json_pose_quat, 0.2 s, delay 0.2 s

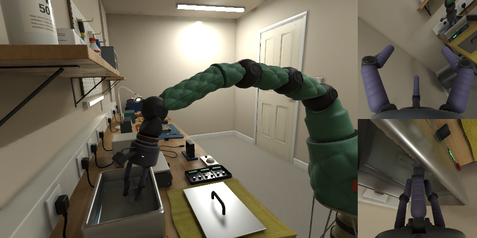R 650 -650 121, 30 -15 -94, -52 80 -29, 34. L 468 10 467, 61 -79 -7, -77 -56 -29, 102. Camera 975 -297 428, -84 -50 -21, -51 86 -4
{"right": {"position": [0.650, -0.650, 0.121], "rotation": [0.125, -0.293, 0.941, -0.117], "gripper": 0.034}, "left": {"position": [0.468, 0.010, 0.467], "rotation": [0.210, 0.602, -0.417, 0.648], "gripper": 0.102}}

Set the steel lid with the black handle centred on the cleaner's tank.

{"right": {"position": [0.649, -0.650, 0.127], "rotation": [0.125, -0.299, 0.939, -0.118]}, "left": {"rotation": [0.210, 0.602, -0.417, 0.649]}}
